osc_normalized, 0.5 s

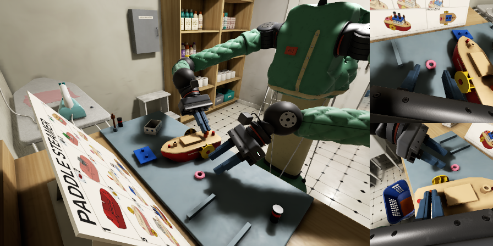R 855 59 984, 14 77 -62, 98 -17 1, 5. L 927 183 958, 68 -39 -62, -50 -87 0, 48. Camera 1235 442 1300, -53 -70 -48, -80 60 1

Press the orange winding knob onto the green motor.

[0.010, -0.012, 0.110, 0.006, 0.006, 0.001, 0.64, 0.188, -0.089, -0.167, -0.008, 0.011, -0.014, 0.12]
